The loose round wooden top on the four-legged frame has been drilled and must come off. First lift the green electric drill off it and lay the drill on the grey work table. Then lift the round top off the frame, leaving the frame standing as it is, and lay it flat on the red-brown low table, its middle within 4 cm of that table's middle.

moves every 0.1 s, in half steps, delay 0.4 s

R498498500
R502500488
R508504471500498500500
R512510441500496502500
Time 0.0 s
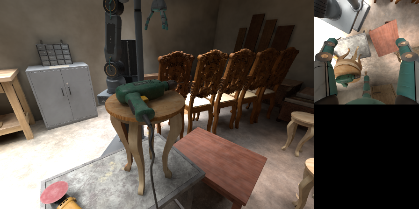C525 R500486508500600500598500482142t500418647i571541647m429541647e429455523

R512516413501494504500
R510524384501494504500
R504530362503492507500
R496534348503492507500
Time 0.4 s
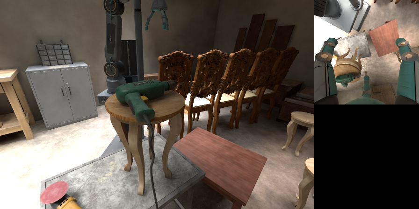C525 R501487506500600500599500483142t500418647i571541647m429541647e430455523

R489536345503492505500
R483538343501492504500
R479540345502492502500
R476542346502490502500
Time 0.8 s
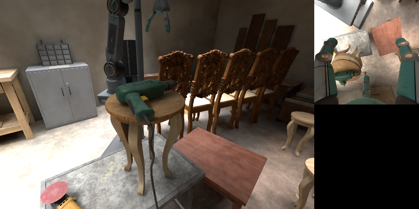C525 R503492483496600502599504488142t500418647i571541647m429541647e440457515

R472544347502490502500
R467546350500490500500
R463548352500488500500
R461550353498488498500
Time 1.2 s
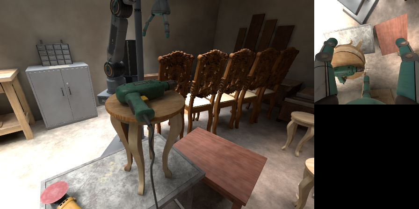C525 R500498460494600504599506492142t500418647i571541647m429541647e445460505

R458552355498488498500
R456554358499488496500
R451558359497486495500
R448560363495486495500
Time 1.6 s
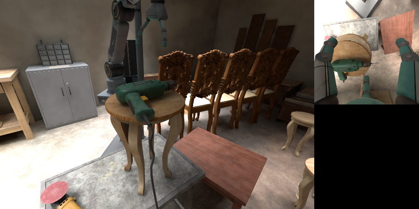C525 R495506434494600505600507499142t500418647i571541647m429541647e450466490

R446564364495484493500
R451562382493484493500
R458560404495486493500
R472546439495490495500
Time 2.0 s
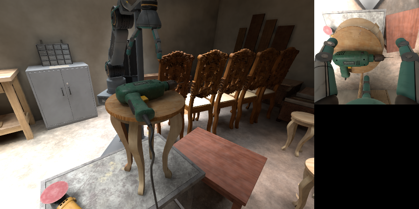C525 R488516409496600504600504506142t500418647i571541647m429541647e452476473

R486534469
R494518491
hold
hold
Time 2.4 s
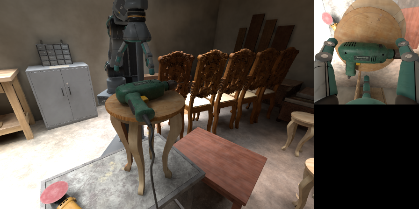C525 R480527390499600501599500515142t500418647i571541647m429541647e450488458

hold
hold
hold
hold
